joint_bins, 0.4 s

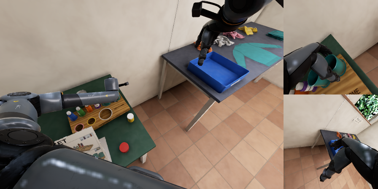R joints 77 58 -41 103 -114 97 -127, 551 -84 497, 0 0 -100, 100 0 0, 96, tips 17 -13 122, 29 106 123, 6 107 125, -18 107 121. L joints 30 64 -64 98 22 -68 105, 565 359 86, -1 0 -100, -70 -71 1, 79, tips 17 1 124, 28 -94 125, 6 -94 125, -13 -40 66. Torso joints 803. Base. Head 16 52. Camera 123 21 731, 59 17 -79, 28 -96 0

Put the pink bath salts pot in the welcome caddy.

128 128 128 128 128 128 128 255 128 128 128 128 128 128 128 128 128 128 128 128 136 148 136 155 146 113 123 199 128 128 128 128 127 128 128 129 127 128 128 128 128 128 128 128 128 128
